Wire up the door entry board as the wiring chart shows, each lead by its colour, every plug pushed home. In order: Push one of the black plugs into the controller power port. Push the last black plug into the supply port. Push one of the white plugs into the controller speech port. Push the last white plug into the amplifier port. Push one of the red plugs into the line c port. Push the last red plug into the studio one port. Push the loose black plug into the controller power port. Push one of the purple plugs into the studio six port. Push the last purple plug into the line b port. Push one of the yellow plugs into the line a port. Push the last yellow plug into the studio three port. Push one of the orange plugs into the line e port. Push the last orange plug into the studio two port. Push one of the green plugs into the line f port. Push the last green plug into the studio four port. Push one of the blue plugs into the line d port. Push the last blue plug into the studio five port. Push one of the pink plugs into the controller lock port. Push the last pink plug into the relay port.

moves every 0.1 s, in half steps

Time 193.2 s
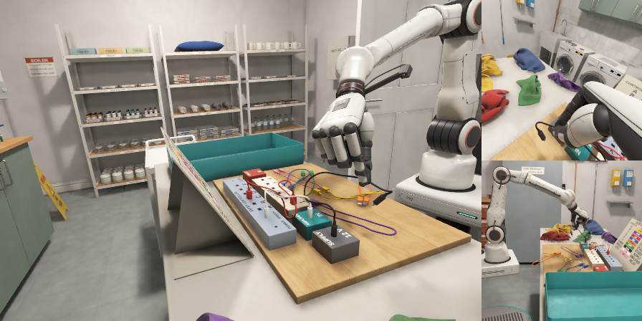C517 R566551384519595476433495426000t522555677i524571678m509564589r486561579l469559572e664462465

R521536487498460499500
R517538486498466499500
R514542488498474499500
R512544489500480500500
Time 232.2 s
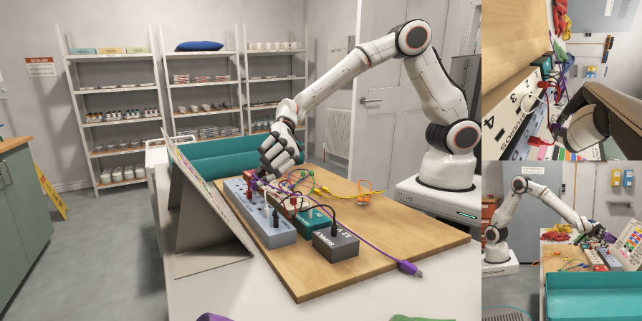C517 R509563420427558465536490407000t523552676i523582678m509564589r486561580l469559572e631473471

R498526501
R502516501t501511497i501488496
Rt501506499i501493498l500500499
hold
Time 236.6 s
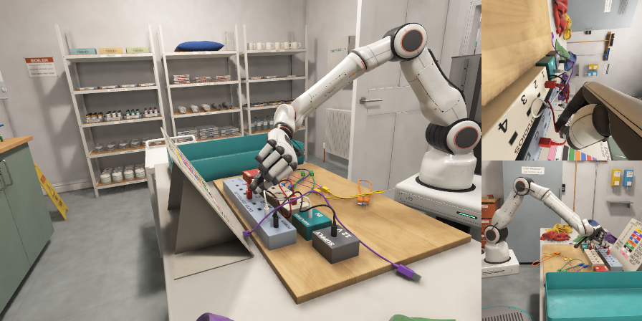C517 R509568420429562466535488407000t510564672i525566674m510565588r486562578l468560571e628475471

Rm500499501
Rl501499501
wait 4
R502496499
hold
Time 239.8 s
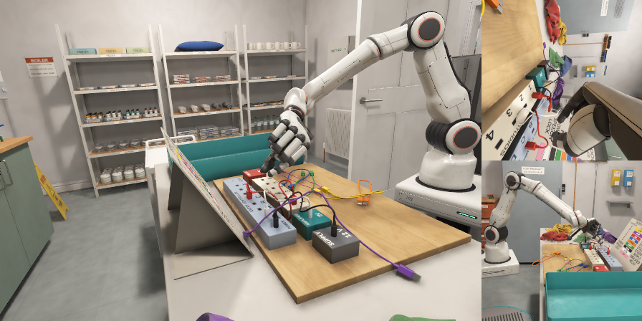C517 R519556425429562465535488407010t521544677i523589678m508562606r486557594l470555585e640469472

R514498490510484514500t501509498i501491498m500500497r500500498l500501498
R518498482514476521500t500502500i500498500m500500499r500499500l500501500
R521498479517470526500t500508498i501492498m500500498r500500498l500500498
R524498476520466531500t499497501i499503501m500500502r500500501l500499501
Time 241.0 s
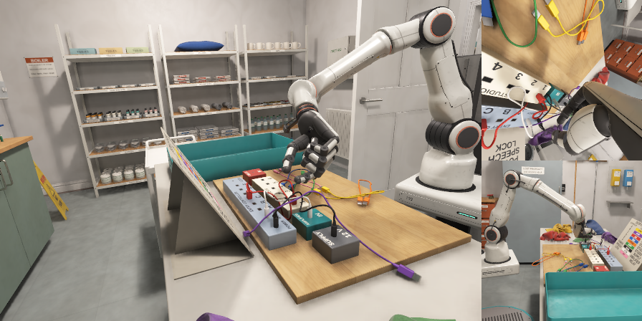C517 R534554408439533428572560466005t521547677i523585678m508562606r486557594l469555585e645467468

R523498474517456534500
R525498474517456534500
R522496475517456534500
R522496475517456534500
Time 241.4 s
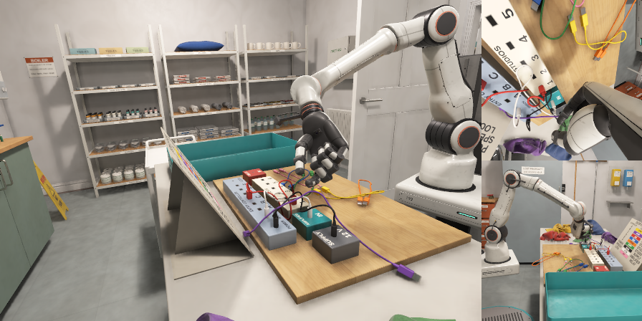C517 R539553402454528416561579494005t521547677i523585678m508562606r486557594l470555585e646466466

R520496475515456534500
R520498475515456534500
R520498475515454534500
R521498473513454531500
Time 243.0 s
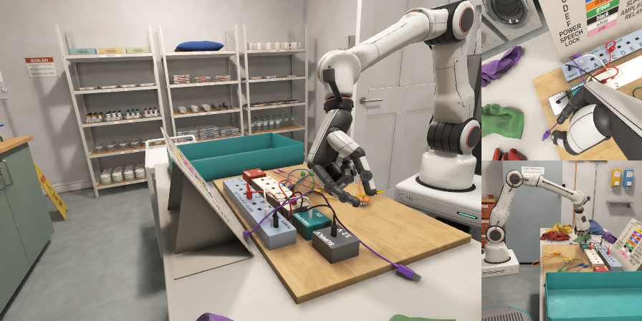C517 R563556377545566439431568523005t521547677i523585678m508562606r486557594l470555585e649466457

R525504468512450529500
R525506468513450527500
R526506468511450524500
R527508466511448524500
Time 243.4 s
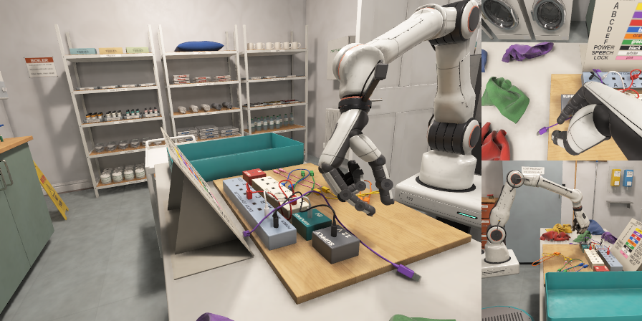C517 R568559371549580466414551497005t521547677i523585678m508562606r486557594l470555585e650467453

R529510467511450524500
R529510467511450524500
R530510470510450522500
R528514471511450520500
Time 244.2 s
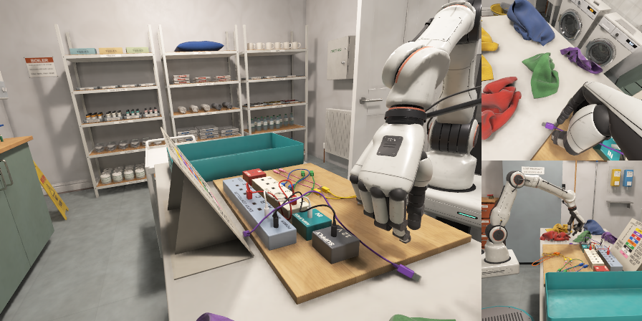C517 R578567361530595510423530444005t521547677i523585678m508562606r486557594l470555585e652468446

R511538497501488504500
R506530502499496502500
R504522501
R503510503
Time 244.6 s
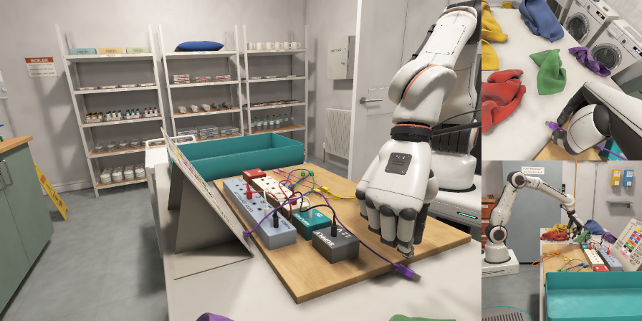C517 R579575360525596514427529438005t521547677i523585678m508562606r486557594l470555585e652468445

R501502502500500500500
hold
hold
R501496502
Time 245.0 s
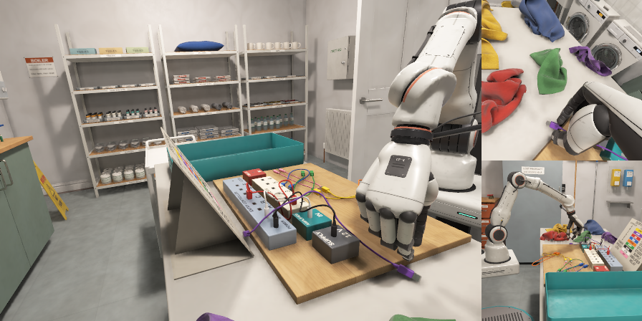C517 R579576360525596515427529438005t521547677i523585678m508562606r486557594l470555585e652468444

hold
hold
R501496504
hold
hold
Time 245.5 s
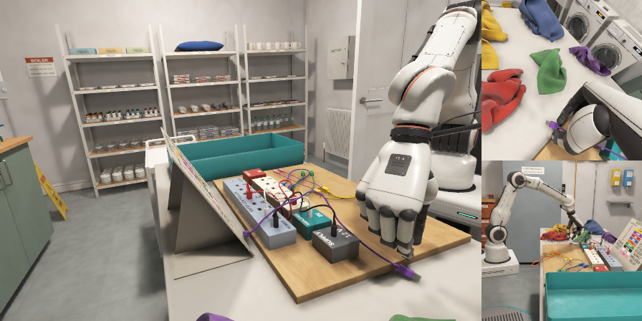C517 R580575360525596514427529438005t521547677i523585678m508562606r486557594l470555585e652468445

hold
R498510501495496503500t500498500i499503500
R496522501492492506500
R493530502491490508500
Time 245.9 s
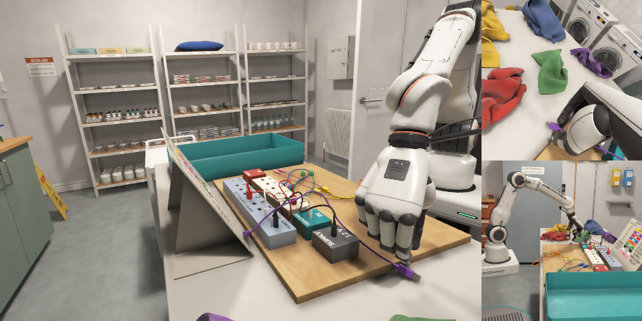C517 R579579360522597512429524434008t521545677i522587678m508562606r486557594l470555585e652468445

R493532504491490508500
R494532505493494504500
R499526502495496503500
R500518500
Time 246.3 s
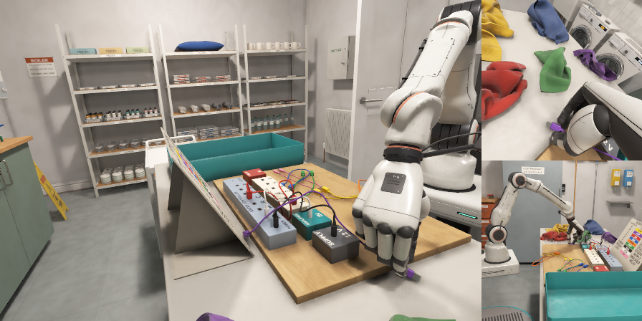C517 R577585360519598509432520430009t521544677i522587678m508562606r486557594l470555585e650469445

R501512502
hold
R503512503t500506500i500495500
Rt500506500
Rt501507500i501494500
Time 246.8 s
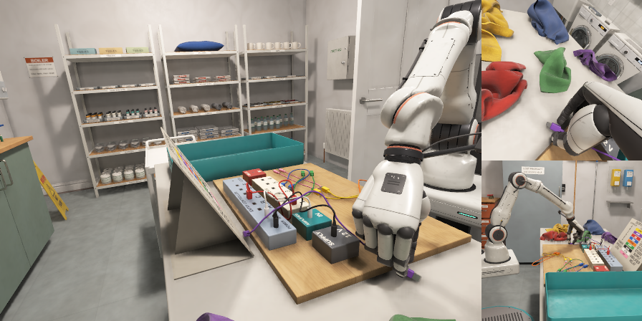C517 R577585360519598509431520430007t521545677i522584678m508562606r486557594l470555585e650469444

Rt501508499i501494500
Rt501509499i501494500
Rt501510499i500498500
Ri500501500
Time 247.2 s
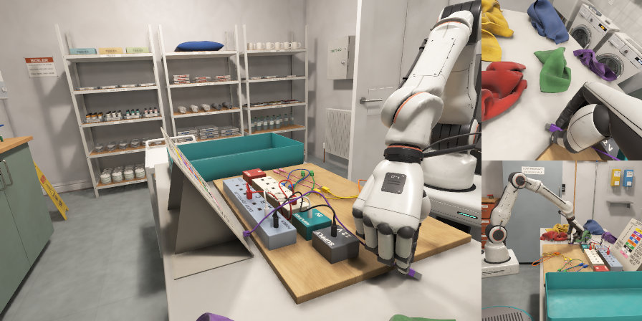C517 R577585360519598509431520430003t521546678i523578679m508562606r486557594l470555585e650469444

Rt501512498
Rt501513498
hold
Rt501513496i501493498m500500499r500500499l500500499
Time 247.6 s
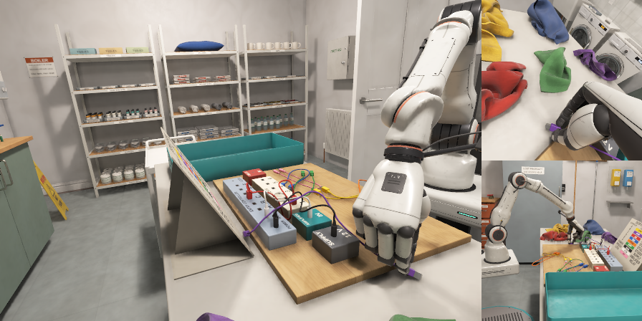C517 R577585360519598510431520430002t521548679i523580679m508562606r486557594l470555585e650469444

Rt502520494i502486496m501500496r500500496l500501497
R499510502i502487496m501499495r500500496l501500496
R499502502i501493498m500500495r500500496l501501496
R498490501t502520494m500500495r500500496l501501496
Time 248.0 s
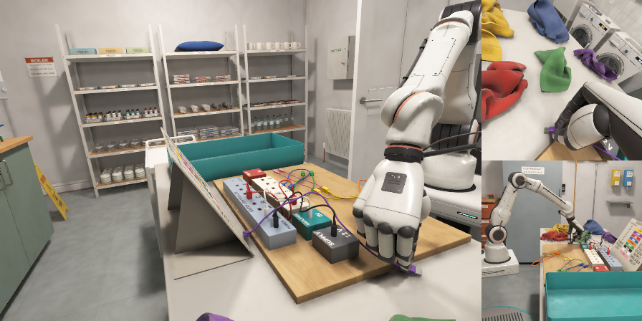C517 R578585360519598510431521430000t521550678i524572677m509561601r486557590l470556581e650469445

R499474502t501514496i502489496m500500496r500500496
R501466502i502486494m500500496r500501496l500501497
R501472502i503484493m500500496r500501497l500501497
R500484500t500511496i503483493m500501496r499501497
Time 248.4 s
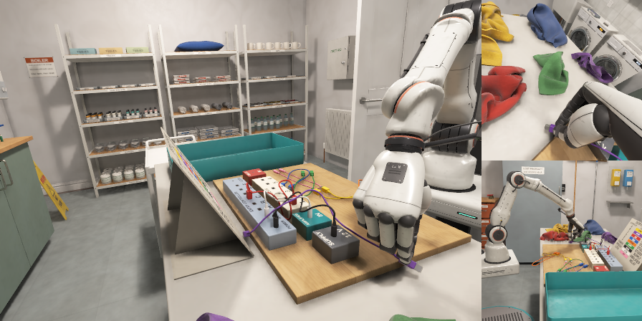C517 R577580360518598509431519430000t522558676i524575678m509562595r486558585l470558576e652468446

Rt500512496i503482493m500501497r499501497l500501498
Rt499513495i502481492m500501497l500501498
R501498502t499514495i502480491r500502498l500501498
hold
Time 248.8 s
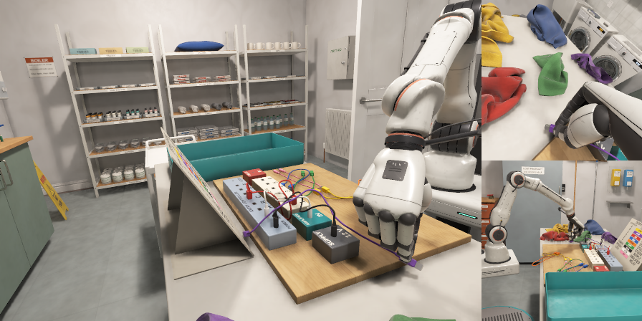C517 R577579360519598509431519430000t522558676i523574678m509563591r486559582l469559574e652468446

Rt500511496i503485494m500501499r500501499
R501488502t500504499i501494498m500500499r500499500
R501478502t500499500i500501500m500500501r500499501l500500501
R501480502t500499500m500499501
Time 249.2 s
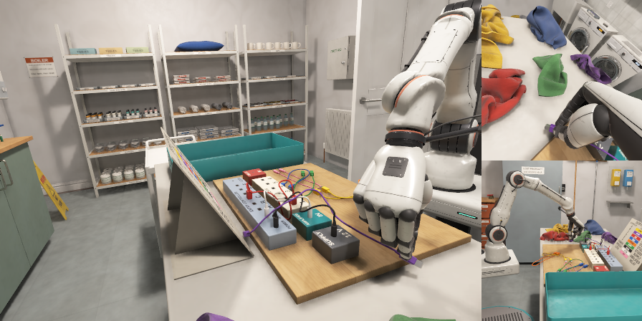C517 R577577360518598509431519430000t522557676i523575678m509563591r486559582l469559573e653467447

Rt500498500i500502500
Rt500498500i500502500
Rt500495500i499506500m500500501r500499501l501499501
Rt500492500i499509500m500498505r500498504l501497504
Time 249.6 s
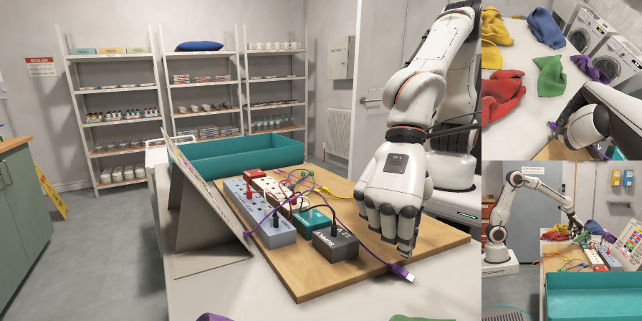C517 R577576360519598509431519430000t522554676i523578678m509563592r486558582l469559574e653467447

Ri499508500m500497506r500497505l500499503
Rm500497506r500500507l501497505
Rm500498505l501497504
Rm500500503r500501505l501498504
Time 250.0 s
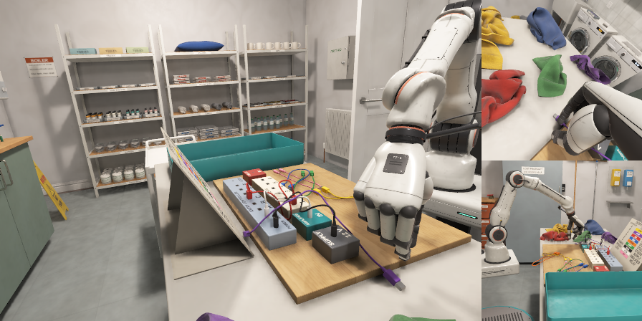C517 R577576360519598509431519430003t522548676i523586678m509559600r486557590l470555580e653467447

R499500502m500500503
Rm500501503r500500502l501501502
Rl500501502
Rm499501502r500500501
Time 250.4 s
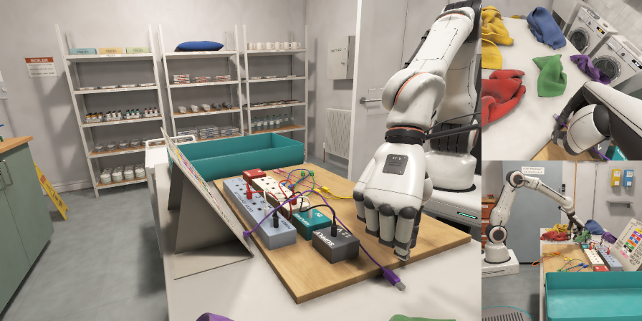C517 R577576360519598509431519430004t522547676i522586678m509560603r486557593l470555584e653467447

Rm499502502
R501494502499504502500
R501484502499510504500m500501501
R499474504498514508500
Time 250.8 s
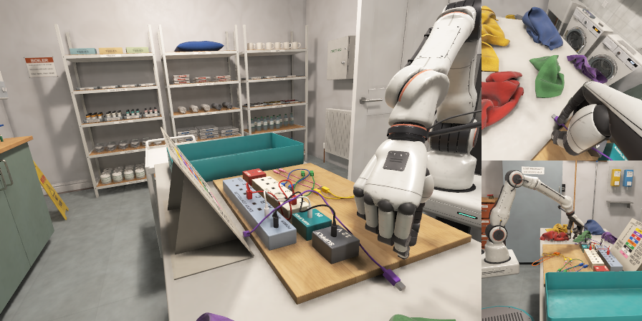C517 R577574360517598507427518434005t522547676i523586678m509562605r486557594l469555584e654467448

R499468504494520513500
R497466503493524515500
R497470503491526516500
R495478503489524515500
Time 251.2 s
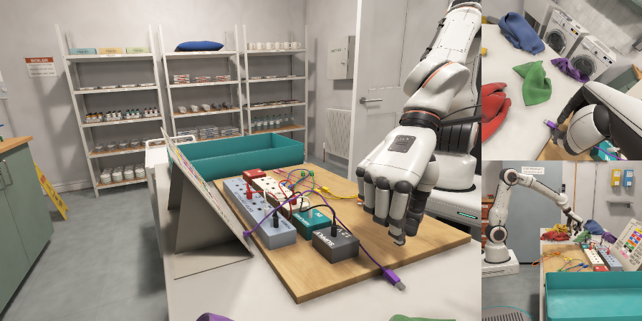C517 R576569360508600500416507446005t522547676i523586678m509562605r486557594l469555584e660464453

R497488503488522513500
R498504501488520511500
R499520502489516509500
R500530500492510506500
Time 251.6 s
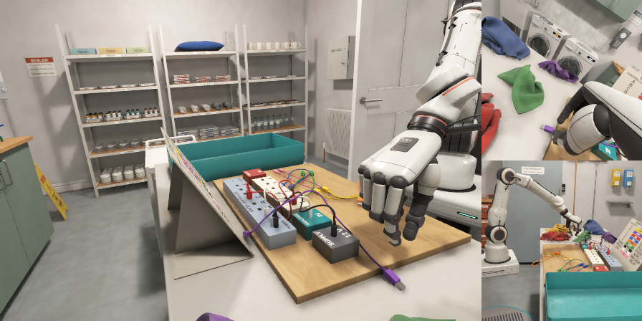C517 R574570360498599490409494460005t522547676i523586678m509562605r486557594l469555584e664463455

R502536501495506503500
R502534499498502501500
R502528501498500501500
R502518501
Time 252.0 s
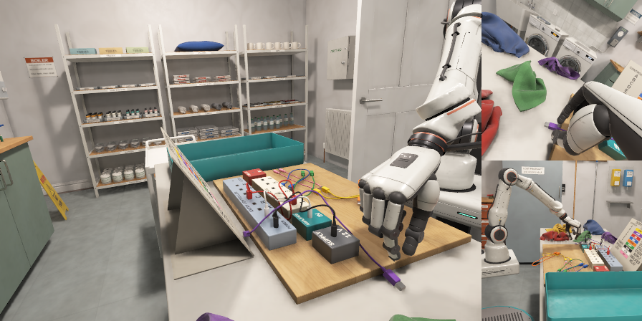C517 R574577359497599488408493462005t522547676i523586678m509562605r486557594l469555584e662464452

R501506502
hold
hold
R492506500
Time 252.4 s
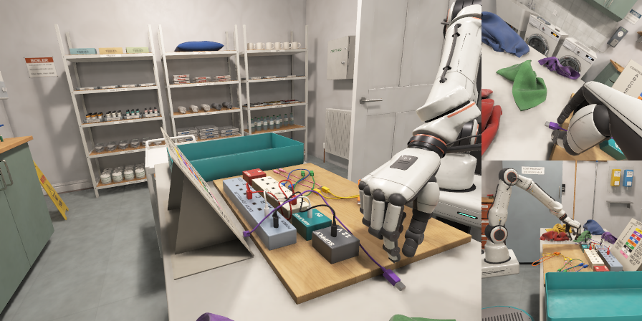C517 R574578359497599488408492462005t522547676i523586678m509562605r486557594l469555584e662464452

R484516497
R481524494501502498500
R481524494
R486524498
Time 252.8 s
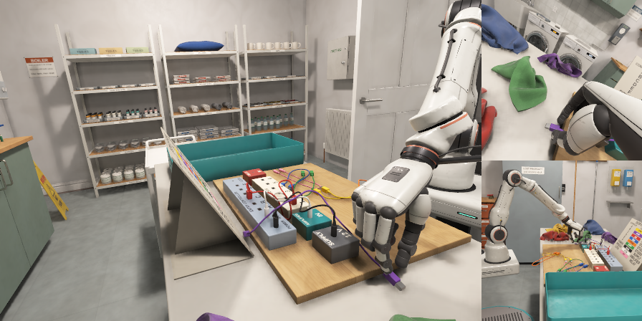C517 R570584358498599488408494462005t522547676i523586678m509562605r486557594l469555584e657466448

R493522502
R499518502
R501512502
hold
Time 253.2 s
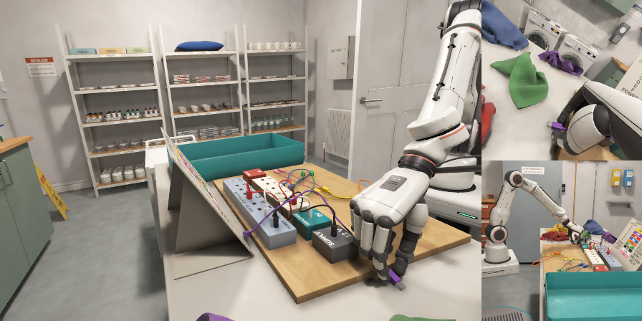C517 R569587358498599488408493462005t522547676i523586678m509562605r486557594l469555584e655467446

hold
hold
Rt500502500i500499500
Rt500504500i500497500
Ri500496500
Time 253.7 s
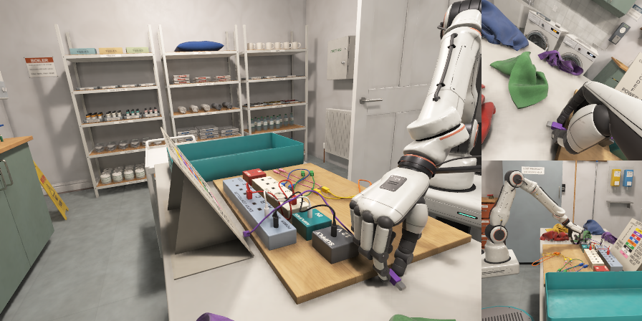C517 R569587358498599488408493462002t522550676i523584678m509562605r486557594l469555584e655467446

Rt499504500i500496500
Rt500499500i499500500
Rt501506498i501494498m500500498r500500498l501500499
Rt501513496i502487496m500499495r500500496l501501496
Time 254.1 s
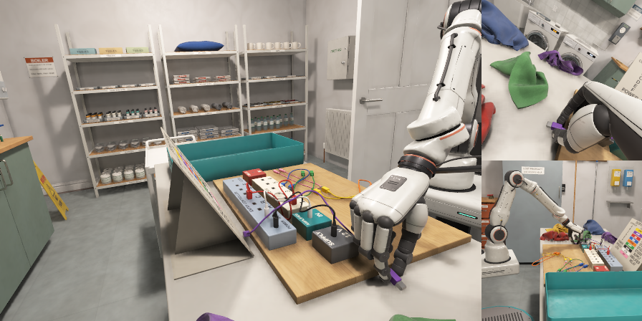C517 R569587358498599488408493462000t522551676i523582678m509562604r486557593l470555583e655467446

Rt502518494i503483494r500500496
Rt501517494m500500495r500500496l501501496
R499490502t502518494i503484494m500500495r500500496l501501497
R499480502r500500496l501501497
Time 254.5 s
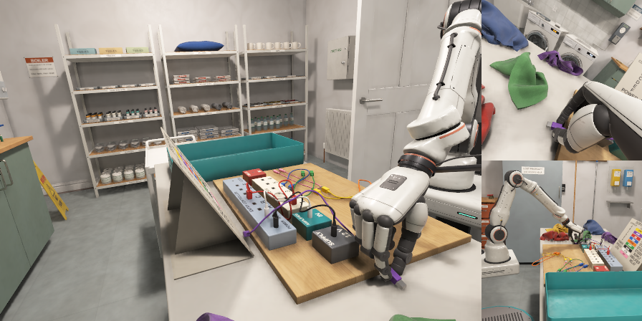C517 R569586358498599488408493463000t522552676i523581678m509562597r486557587l470557578e656467446

R499470502m500500496r500501496l500501497
R501466502m500500496r499501496l500501497
R502468501
R500480500m500500496r499501496l500501497
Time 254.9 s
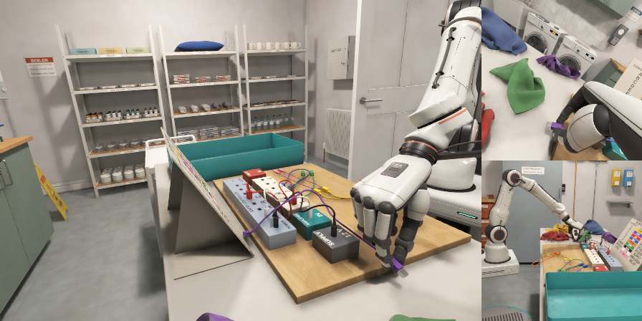C517 R569580358498599488408493463000t522552676i523581678m509562593r486558583l470558575e658466449

R500488500
Rm500501497r500502498l500501498
R501498502
Rm500502498r500502499
hold
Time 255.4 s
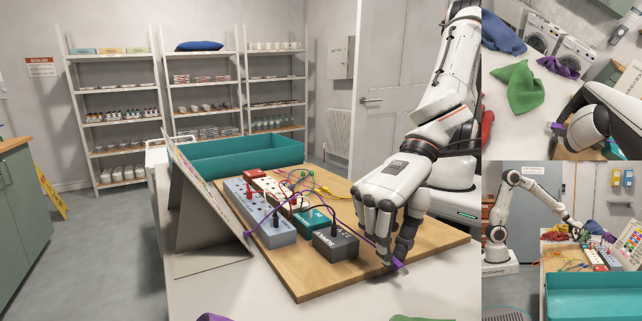C517 R569579358498599488408493462000t522552676i523581678m509564589r486560580l469559572e658465449

hold
R499488504
R494472505
R492454506499500502500
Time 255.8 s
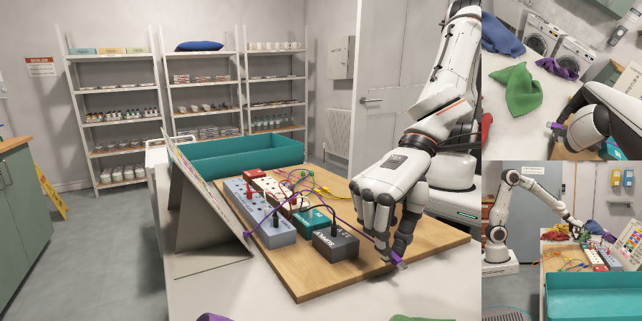C517 R569577358498599488408493462000t522552676i523581678m509564589r486561580l469559572e659465450

R489442507501500502500
R487428509
R486420510501500502500
R479412513502496507500
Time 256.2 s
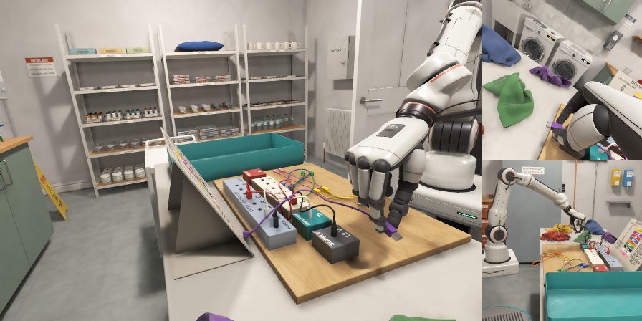C517 R565560360495599489408491462000t522552676i523581678m509564589r486561580l469559572e662463455

R473410515505494510500
R463408518509492517500
R456408522511490524500
R448410526514488529500
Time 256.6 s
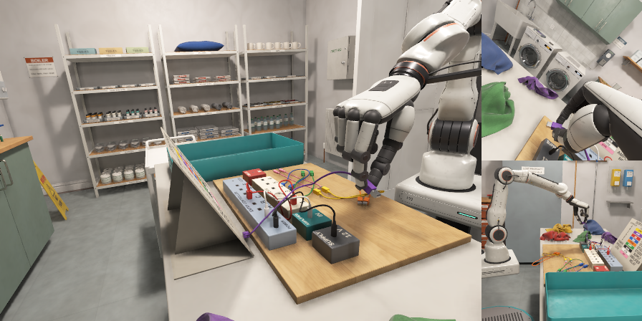C517 R557542363484598494412483456000t522552676i523581678m509564589r486561580l469559572e665462458

R441412528517486532500
R436414531520486536500
R434414532522486538500
R432420531522488538500
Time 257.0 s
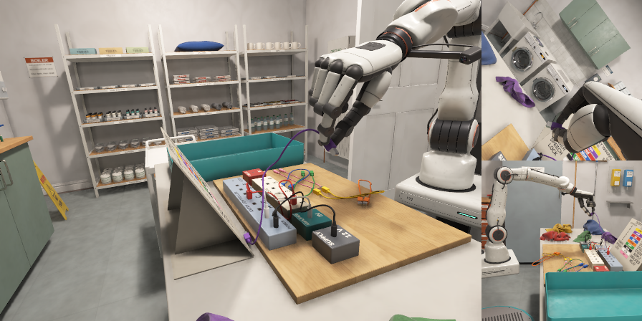C517 R542523370460591505424469443000t522552676i523581678m509564589r486561580l469559572e666462460

R429424533526488537500
R429432533529488536500
R430434531529488536500
R434436530527488534500
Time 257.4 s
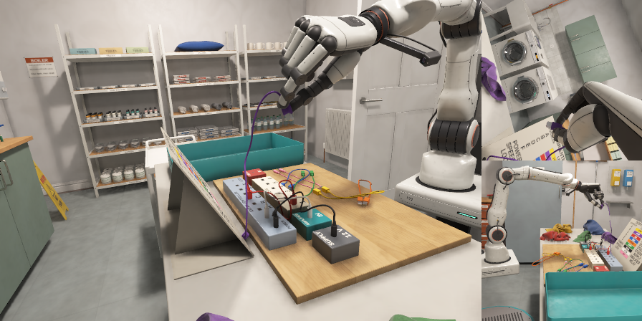C517 R523505378434573519441465428000t522552676i523581678m509564589r486561580l469559572e663463459

R443436529527490529500
R455434524522494524500
R467430519518496518500
R479424514513498512500
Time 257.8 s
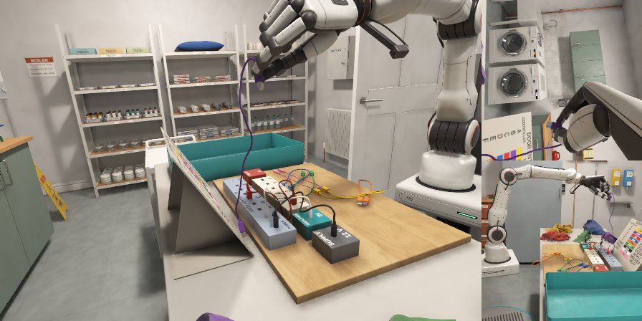C517 R513489383423558526450469419000t522552676i523581678m509564589r486561580l469559572e660463458

R490420514510498509500
R498418512506498506500
R503416509505498504500t503518494
R504416507503496503500
